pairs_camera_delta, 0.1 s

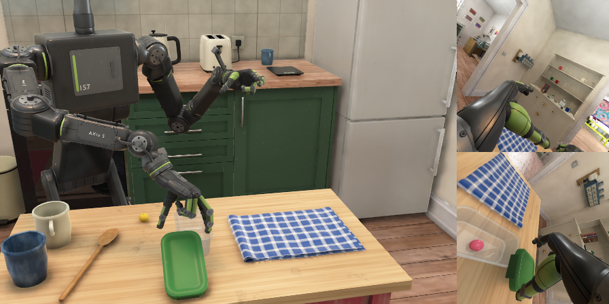R -107 179 1071, -4 100 4, 99 4 -12, 96, tips 15 -12 123, 24 106 124, 6 106 125, -10 40 66, -21 39 59. L 39 -206 1369, -16 49 -86, -93 20 29, 96, tips 15 12 123, 24 -105 124, 6 -106 125, -10 -40 66, -21 -39 60. Camera 674, 0 -93 -37

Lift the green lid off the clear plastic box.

R: position x=-1 y=+10 z=-17 rotation rx=+0.0 ry=-8.7 rz=-3.3 thumb thumb_x=+0 thumb_y=+0 thumb_z=+0 index index_x=+0 index_y=+0 index_z=+0 middle middle_x=+0 middle_y=+0 middle_z=+0 ring ring_x=+0 ring_y=+0 ring_z=+0 little little_x=+0 little_y=+0 little_z=+0 | L: position x=+0 y=+0 z=+0 rotation rx=+0.0 ry=+0.0 rz=-0.1 thumb thumb_x=+0 thumb_y=+0 thumb_z=+0 index index_x=+0 index_y=+0 index_z=+0 middle middle_x=+0 middle_y=+0 middle_z=+0 ring ring_x=+0 ring_y=+0 ring_z=+0 little little_x=+0 little_y=+0 little_z=+0
